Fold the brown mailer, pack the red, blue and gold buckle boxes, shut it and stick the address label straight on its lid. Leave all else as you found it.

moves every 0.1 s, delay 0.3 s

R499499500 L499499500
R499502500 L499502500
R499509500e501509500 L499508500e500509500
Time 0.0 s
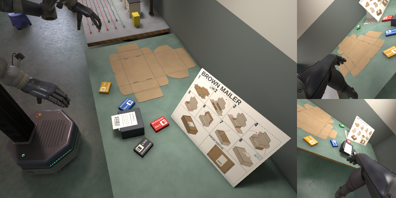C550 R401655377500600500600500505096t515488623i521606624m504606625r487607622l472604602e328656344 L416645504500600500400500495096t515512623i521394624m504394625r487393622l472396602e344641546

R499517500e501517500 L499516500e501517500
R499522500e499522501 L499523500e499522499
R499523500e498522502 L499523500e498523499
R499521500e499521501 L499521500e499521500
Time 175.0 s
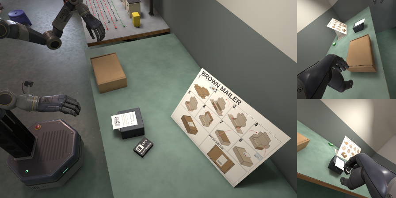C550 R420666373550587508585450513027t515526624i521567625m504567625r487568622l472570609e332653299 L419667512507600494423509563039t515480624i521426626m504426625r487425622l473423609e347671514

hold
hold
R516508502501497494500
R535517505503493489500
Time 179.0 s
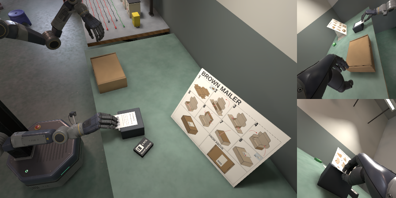C550 R461689374586547521545412511002t515538625i521555625m504555626r487553622l472554609e330696346 L418667512507600494423509563039t515480624i521426626m504426625r487425622l473423609e347671514

R498494499t506537478i498477489m501486493r501493497
R497490498t506538476i498475487m501485492r502492496
R494485498i497475487r502491496l500499500
R490481497500500501500l501497499
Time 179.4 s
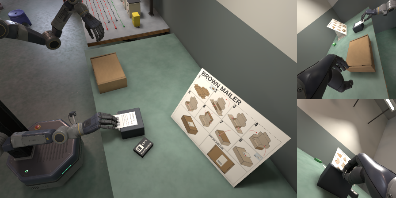C550 R461688374586547521545412511000t516543623i522553626m504554625r487553622l472550609e330695346 L418667512507600494423509563039t515480624i521426626m504426625r487425622l473423609e347671514

R486477496499500502500t505535478i498474486r500495498
R483473496499500503500t505529482i497471484m502484491
R482472496499500504500
R483475496500500504500
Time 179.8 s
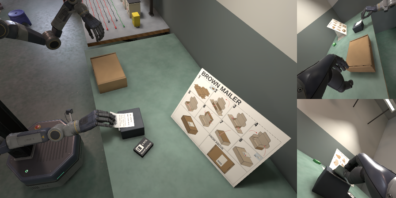C550 R457680373585548520547412512000t516548621i521556626m503554626r489545619l473548609e328693339 L418666512507600494423509563039t515480624i521426626m504426625r487425622l473423609e347671514

R489485498500500503500
hold
R499499500
hold
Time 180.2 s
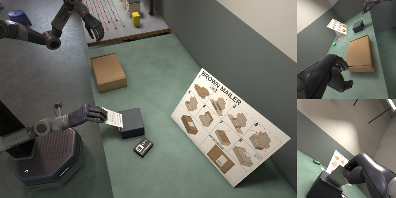C550 R451671371582553520552415512000t516547621i522555626m503554626r488545619l473548608e327686326 L418666512507600494423509563039t515480624i521426626m504426625r488425622l473423609e347671514

R499497500t504530482i497470483r500499500
R499484500
R499471499e514484480
R498466500e517480476
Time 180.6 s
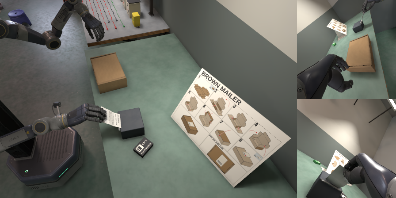C550 R451670372582553520552415512000t516547621i521555626m503554626r488545619l473548608e327686326 L418667512507600494423509563039t515480624i521426626m504426625r487425622l473423609e347671514

R498469504e518482481
R496482521500499499500t503529482m503484490r500499500
R493495539500499498500
R492501548500499498500
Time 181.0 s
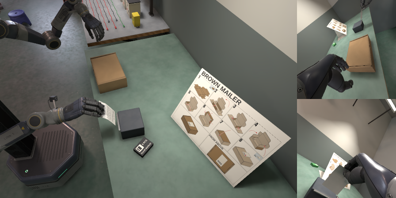C550 R450657372582553520552415512000t516547622i521555626m503554626r488544619l473548608e334678317 L418667512507600494423509563039t515480624i521426626m504426625r487425622l473423609e347672514

R491502549500498499500e513520534
R491502548501498499500e512516533
R491502548501498499500e512515534
R492503548500498499500t503529483i498470483m504483490r501499500e512512533
